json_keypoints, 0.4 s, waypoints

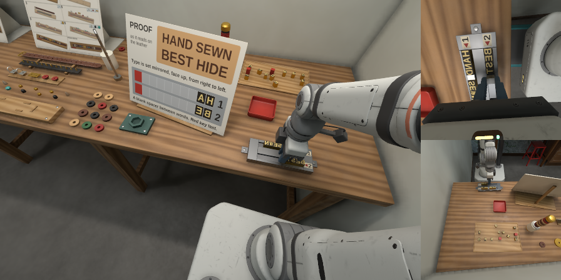R 319 36 50, 0 0 -100, -100 -6 0, 17. Base. Camera -9 170 541, 54 16 -83, 29 -96 0
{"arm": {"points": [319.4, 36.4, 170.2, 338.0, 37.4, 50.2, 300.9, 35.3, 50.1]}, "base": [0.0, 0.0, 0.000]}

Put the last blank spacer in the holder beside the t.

{"arm": {"points": [319.5, 34.4, 158.6, 334.6, 35.1, 38.6, 304.5, 33.4, 38.6]}, "base": [-0.1, 0.0, 0.000]}
